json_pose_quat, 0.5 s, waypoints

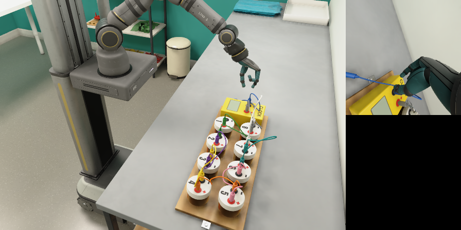R 618 98 137, 5 -28 -96, 96 29 -4, 13, tips 12 21 104, 13 57 105, 5 36 63. Base. Camera 691 -860 730, -30 71 -63, 92 38 -1
{"arm": {"position": [0.618, 0.098, 0.137], "rotation": [0.104, 0.588, 0.795, -0.102], "gripper": 0.013, "thumb": [0.012, 0.021, 0.104], "index": [0.013, 0.057, 0.105], "middle": [0.005, 0.036, 0.063]}, "base": [0.000, 0.000, 0.000]}

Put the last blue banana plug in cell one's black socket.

{"arm": {"position": [0.597, 0.125, 0.108], "rotation": [-0.121, 0.408, 0.904, 0.046], "thumb": [0.013, 0.022, 0.104]}}
